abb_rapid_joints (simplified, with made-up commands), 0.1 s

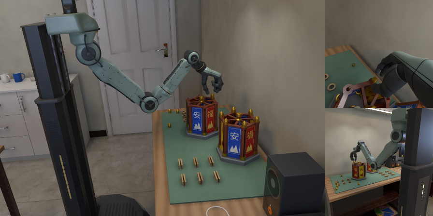R joints -13 36 101 2 -97 -2, 721 174 252, 5 2 -100, 96 28 5, 35, tips 20 29 148, 31 83 150, 8 84 149, -13 50 77. Torso joints 606. Base. Camera 394 -1309 774, 2 93 -38, 100 -5 -7
MoveAbsJ [-12.8,35.6,101.1,2.3,-96.7,-2.4], v10, fine, tool0;
g_MoveTo 35.0;
Set_thumb [19.5,29.3,148.0];
Set_index [30.6,83.1,149.7];
Set_middle [7.9,83.6,149.5];
Set_ring [-13.5,49.8,76.6];
Set_torso [605.6];
Set_base [0.0,0.0,0.0];

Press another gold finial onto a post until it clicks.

MoveAbsJ [-13.1,38.8,102.0,3.1,-100.7,-3.0], v300, fine, tool0;
g_MoveTo 35.3;
Set_thumb [19.6,29.0,148.0];
Set_index [30.6,82.8,149.7];
Set_middle [7.8,83.2,149.5];
Set_ring [-13.5,48.3,79.4];
